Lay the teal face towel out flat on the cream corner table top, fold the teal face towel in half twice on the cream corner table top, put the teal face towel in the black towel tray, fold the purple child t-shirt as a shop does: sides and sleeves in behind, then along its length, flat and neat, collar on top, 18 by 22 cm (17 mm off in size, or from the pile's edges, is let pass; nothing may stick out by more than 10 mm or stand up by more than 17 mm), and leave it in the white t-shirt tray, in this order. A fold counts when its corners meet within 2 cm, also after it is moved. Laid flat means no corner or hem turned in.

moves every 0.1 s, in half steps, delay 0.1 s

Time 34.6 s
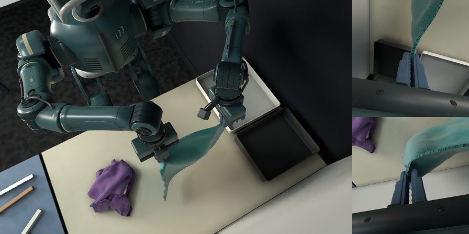C566 R486683298508599485588501548006e410648319 L534684324508598484454518587003e542649404

hold
hold
hold
hold
hold
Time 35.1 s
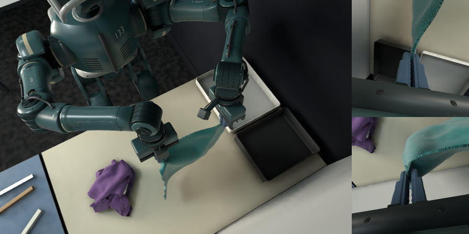C566 R486683298508599485588501548006e410648319 L534684324508598484454518587003e542649404

hold
hold
hold
hold
hold
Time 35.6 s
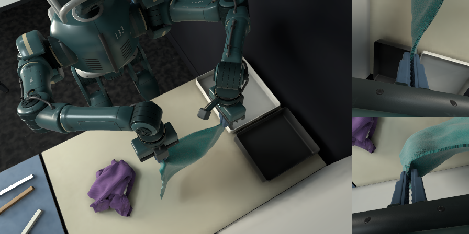C566 R486683298508599485588501548006e410648319 L534684324508598484454518587003e542649404

hold
hold
hold
hold
hold
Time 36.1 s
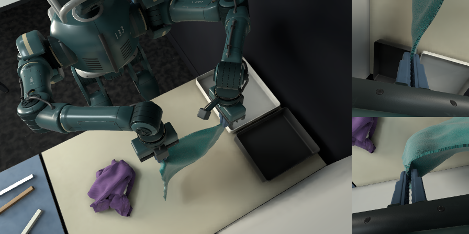C566 R486683298508599485588501548006e410648319 L534684324508598484454518587003e542649404

hold
hold
hold
hold
hold
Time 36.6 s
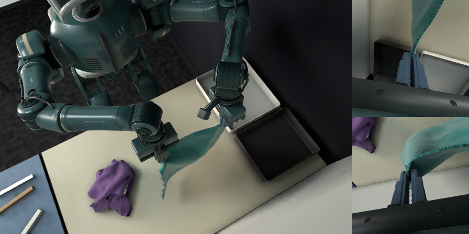C566 R486683298508599485588501548006e410648319 L534684324508598484454518587003e542649404

hold
hold
hold
hold
hold
